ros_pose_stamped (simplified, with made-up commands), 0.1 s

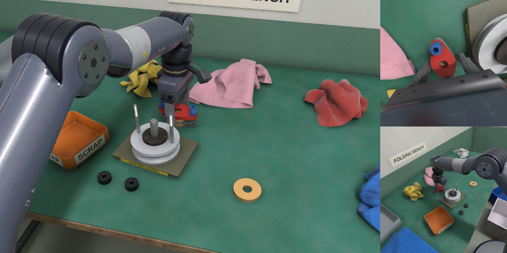R 695 -98 31, 0 -1 -100, -99 13 0, 74. Camera 37 -313 559, 74 21 -64, 27 -96 0
pose: {position: {x: 0.6948, y: -0.0976, z: 0.0310}, orientation: {x: 0.658, y: -0.753, z: 0.001, w: 0.003}}
gripper: {position: 0.0736}

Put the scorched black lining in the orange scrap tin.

pose: {position: {x: 0.6947, y: -0.0971, z: 0.0712}, orientation: {x: 0.658, y: -0.753, z: 0.001, w: 0.003}}
